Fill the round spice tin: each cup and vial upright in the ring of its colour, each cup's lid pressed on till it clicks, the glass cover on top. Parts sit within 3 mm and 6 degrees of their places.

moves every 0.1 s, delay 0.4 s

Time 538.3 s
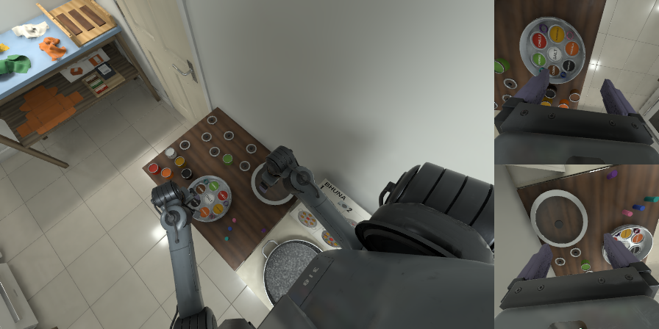C568 R522689308500600500431500428094e579644238 L437699284500600500431500428094e467645199

hold
B500500502
B500499508
B501499516
B501499523
B501498531
B501497538
B502497545
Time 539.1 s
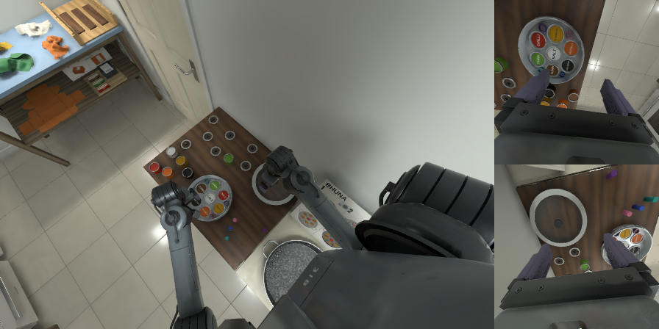C568 R521689308500600500432500427094e579644239 L436699283500600500432500427094e467645199

B503496551
B503496557
B502496563
B502495568
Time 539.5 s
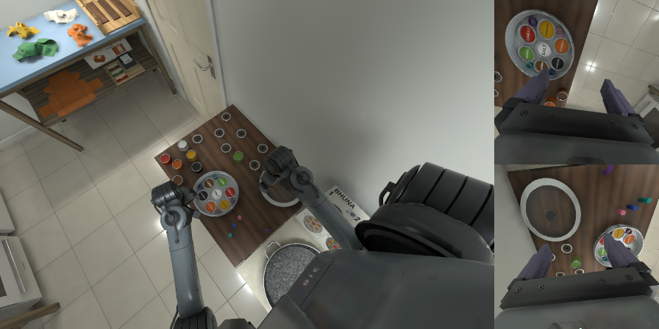C569 R524690307500600500432500426094e582646237 L439700281500600500432500427094e470646197

B503495572
B504495575
B504495578
B503495580
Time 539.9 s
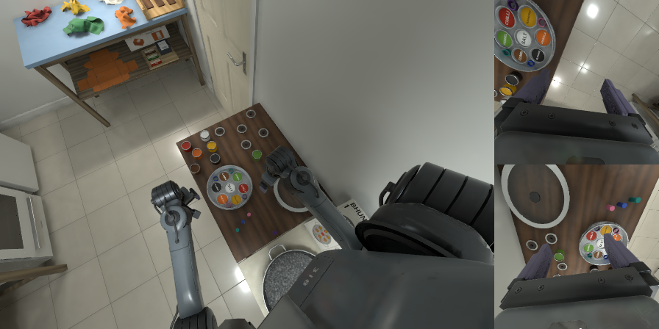C569 R519691305500600500435500424094e580646238 L436701276500600500435500424094e470647193

B503494581
B504494582
B504494582
B503495581
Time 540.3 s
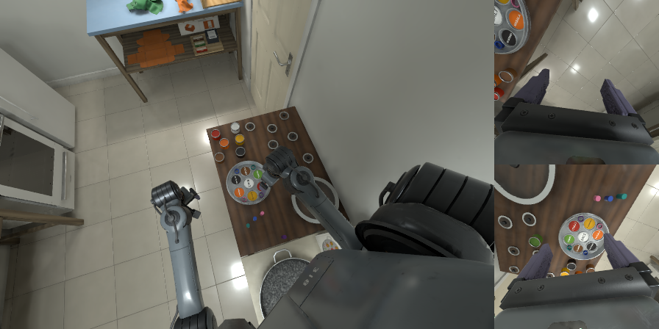C569 R526690304500600500434500424094e587645236 L442700277500600500434500425094e476646194

B503495579
B504495577
B504495574
B503495571
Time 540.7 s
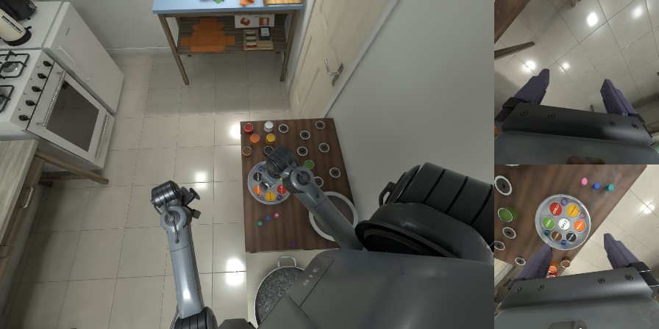C569 R525690311500600500433500426094e584646241 L440701285500600500432500426094e472647202

B502495566
B502496561
B502496555
B502497549
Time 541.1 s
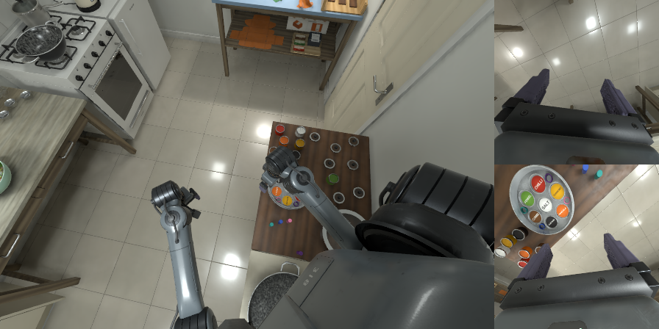C569 R524692308500600500434500425094e584648239 L440703281500600500433500425094e472649198

B502497542
B502497536
B501498529
B501499521
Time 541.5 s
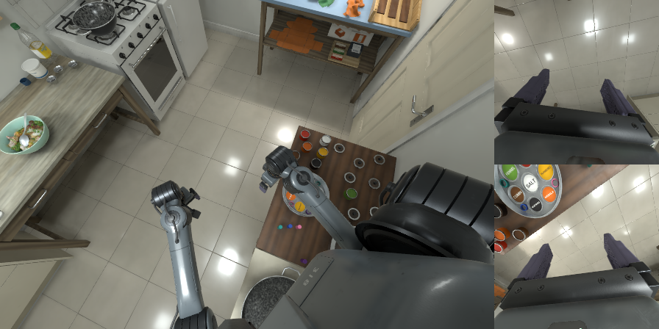C568 R525690307500600500434500425094e585646240 L441700280500600500434500425094e475646196

B501499513
hold
hold
hold
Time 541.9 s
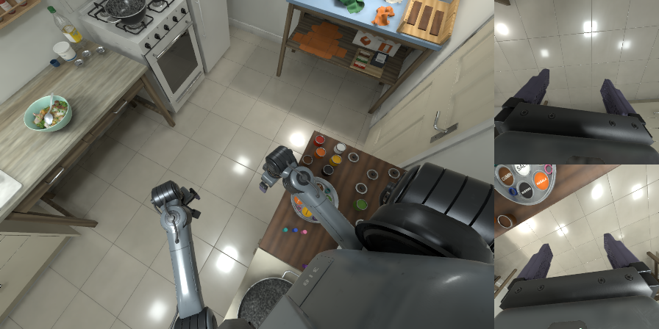C568 R522691309500600500431500428094e579647239 L437702285500600500431500428094e467647200

hold
R500505490500496500500
R501512478500491500500
R502517469500488500500
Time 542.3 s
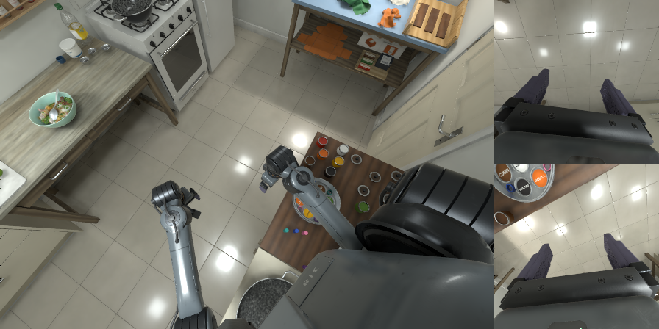C569 R526691311500600500431500427094e583647242 L441702287500600500431500428094e471647202

R502519465500487500500
R503521463500487500500
R504522462500486500500
R505522461500486501500
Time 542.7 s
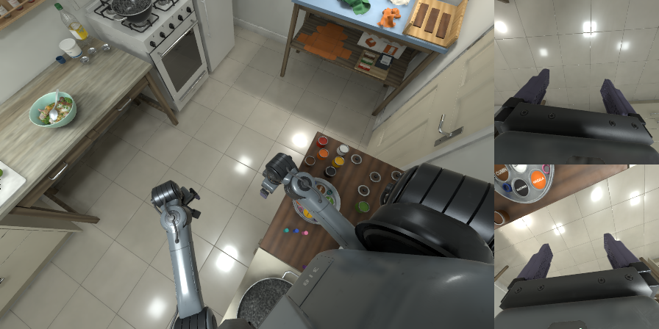C569 R526695305500600500438500422094e586646239 L441702287500600500431500428094e471647202

R505522462500487501500
R507522462499487500500
R509522464499486500500
R511522464500486501500
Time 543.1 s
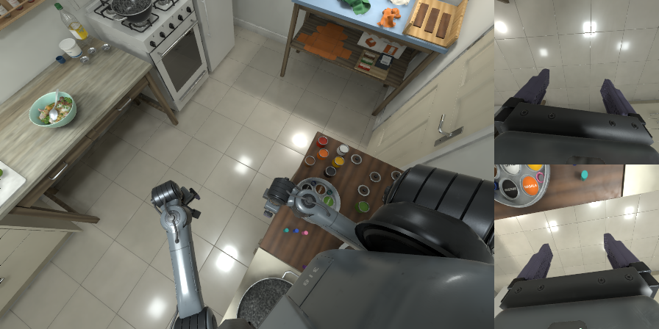C569 R527704288501600500456501410094e601640239 L441702287500600500431500428094e471647202

R514523465500486501500
R518524467499486500500
R521523470499487500500
R528522476500487501500
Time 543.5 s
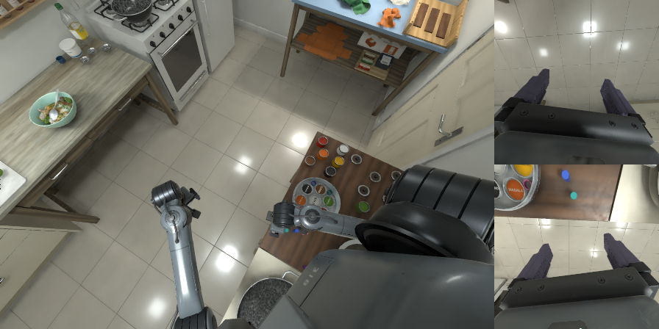C569 R531714271501600500475500403094e615635253 L441702287500600500431500428094e471647202

R534521483500487501500
R538518494500486500500
R539514504499486500500
R537510517499487500500
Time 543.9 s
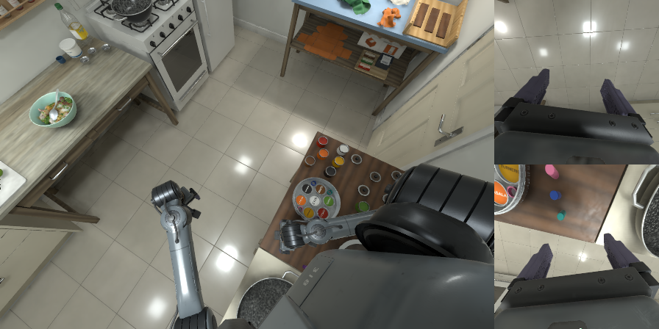C569 R540724258500600500495500400094e620632274 L441702287500600500431500428094e471647202

R533507527500487500500
R523505534500487500500
R514500535500488500500
R507482525500494500500
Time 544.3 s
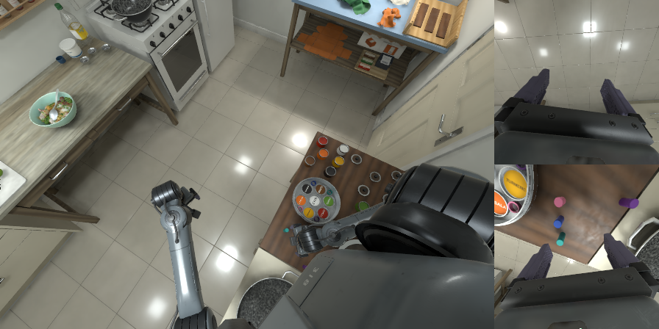C569 R559732258500600500519500402094e625623287 L441702287500600500431500428094e471647202

R506463513500501500476
R512460516500504500500
R518466528500505500500
R524478538500505500500
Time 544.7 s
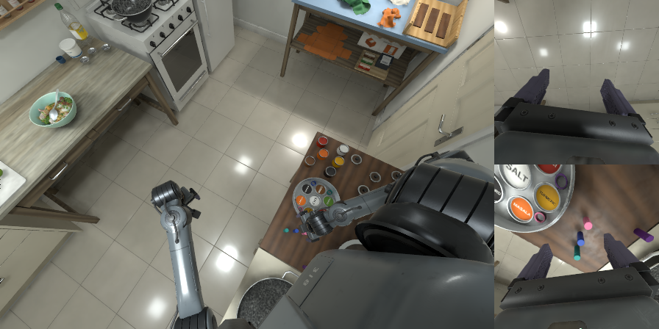C569 R566730272500600500534500406094e628614297 L441702287500600500431500428094e471647202

R528489541500504500500
R529497543500504500500
R530500544500505499500
R530500545500505500500
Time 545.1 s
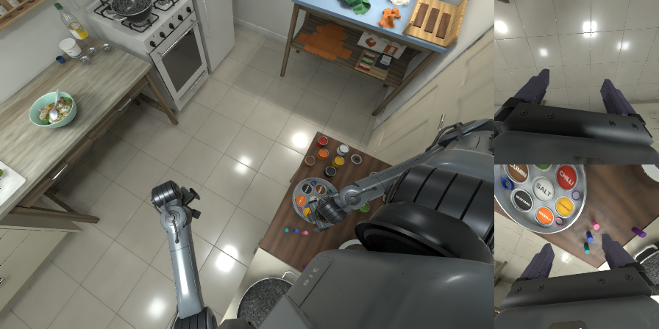C569 R572716281499600500528500404080e631602307 L441702287500600500431500428094e471647202

R530500544500504500500
R530500544500504500500
R529500544500504500500
R530499544500504500500
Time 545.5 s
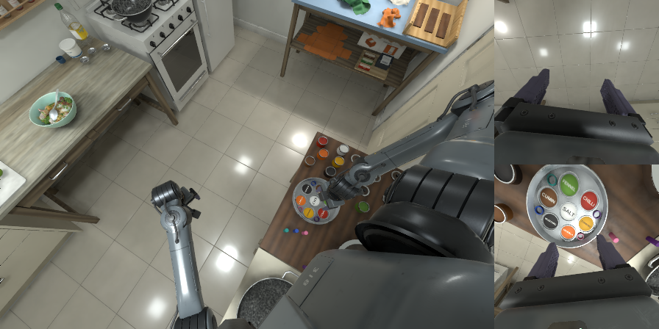C569 R586715302500600500521500402070e626581322 L441702287500600500431500428094e471647202

R530500544500505500500
R529500543500505500500
R527500541500504500500
R523500534500504500500
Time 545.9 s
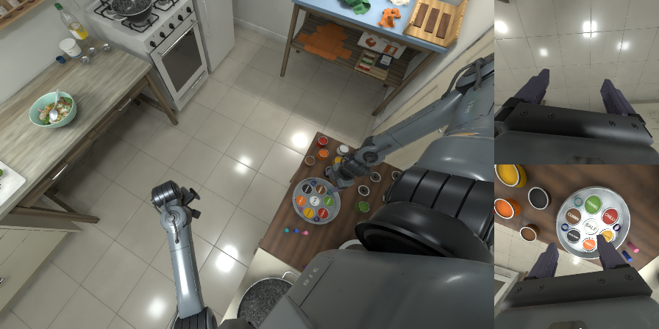C569 R599715322500600500515500401070e622572328 L441702287500600500431500428094e471647202

R517500524500504500500
R509500513
hold
hold
